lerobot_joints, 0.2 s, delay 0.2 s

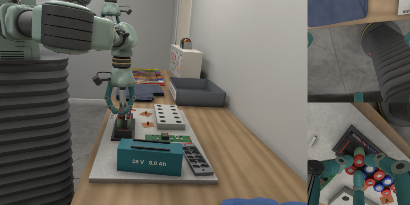R joints 92 80 -98 134 -127 103 126, 324 -369 104, 0 0 -100, 25 97 0, 21, tips 0 -18 145, 16 9 146, -16 9 146. L joints 114 28 -87 102 -109 123 -56, 440 103 330, 0 0 -100, 0 -100 0, 142, tips 0 82 147, 71 -41 147, -71 -41 147. Torso joints 396. Base. Camera 60 -1074 379, 46 83 -30, 88 -47 6
{"right_j1.pos": 91.6, "right_j2.pos": 80.2, "right_j3.pos": -98.0, "right_j4.pos": 133.5, "right_j5.pos": -126.6, "right_j6.pos": 102.7, "right_j7.pos": 125.7, "right_grip.pos": 15, "right_thumb_x.pos": 0.0, "right_thumb_y.pos": -18.2, "right_thumb_z.pos": 145.2, "right_index_x.pos": 16.2, "right_index_y.pos": 9.0, "right_index_z.pos": 145.8, "right_middle_x.pos": -15.9, "right_middle_y.pos": 9.2, "right_middle_z.pos": 146.1, "left_j1.pos": 114.5, "left_j2.pos": 28.2, "left_j3.pos": -86.9, "left_j4.pos": 102.0, "left_j5.pos": -108.5, "left_j6.pos": 123.4, "left_j7.pos": -56.4, "left_grip.pos": 100, "left_thumb_x.pos": 0.0, "left_thumb_y.pos": 82.0, "left_thumb_z.pos": 146.6, "left_index_x.pos": 71.1, "left_index_y.pos": -41.0, "left_index_z.pos": 146.5, "left_middle_x.pos": -71.1, "left_middle_y.pos": -41.0, "left_middle_z.pos": 146.5, "t1.pos": 395.8, "forward.pos": 0.0, "left.pos": 0.0, "turn_left.pos": 0.0}

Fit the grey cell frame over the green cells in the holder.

{"right_j1.pos": 92.4, "right_j2.pos": 80.3, "right_j3.pos": -97.5, "right_j4.pos": 133.5, "right_j5.pos": -126.0, "right_j6.pos": 103.9, "right_j7.pos": 125.5, "right_grip.pos": 20, "right_thumb_x.pos": 0.0, "right_thumb_y.pos": -23.6, "right_thumb_z.pos": 146.2, "right_index_x.pos": 20.6, "right_index_y.pos": 11.9, "right_index_z.pos": 146.7, "right_middle_x.pos": -20.6, "right_middle_y.pos": 12.3, "right_middle_z.pos": 147.0, "left_j1.pos": 114.5, "left_j2.pos": 28.2, "left_j3.pos": -86.9, "left_j4.pos": 102.0, "left_j5.pos": -108.5, "left_j6.pos": 123.4, "left_j7.pos": -56.4, "left_grip.pos": 100, "left_thumb_x.pos": 0.0, "left_thumb_y.pos": 82.0, "left_thumb_z.pos": 146.6, "left_index_x.pos": 71.1, "left_index_y.pos": -41.0, "left_index_z.pos": 146.5, "left_middle_x.pos": -71.1, "left_middle_y.pos": -41.0, "left_middle_z.pos": 146.5, "t1.pos": 395.7, "forward.pos": 0.0, "left.pos": 0.1, "turn_left.pos": 0.0}
